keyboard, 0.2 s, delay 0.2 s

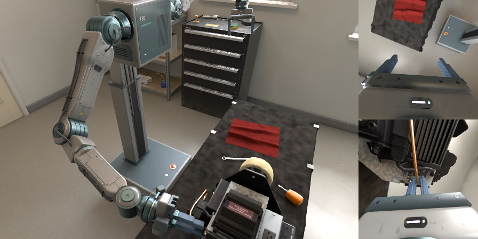R 51 587 291, 95 9 -31, 19 -93 32, 10. L 342 353 1260, 5 96 -29, -96 12 24, 110. Camera 776, 0 60 80, 100 0 0

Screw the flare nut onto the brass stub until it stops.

R> i1 l1 x10
